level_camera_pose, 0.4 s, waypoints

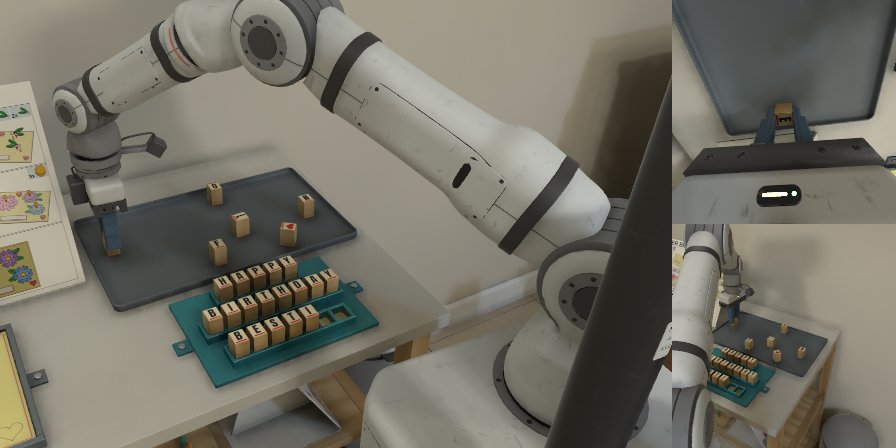R -322 634 867, 1 100 0, 47 -1 -88, 23. Base. Camera 670, 3 57 82, 100 -5 0
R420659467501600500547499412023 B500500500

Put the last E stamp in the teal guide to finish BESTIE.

R420652467501600500554499416014
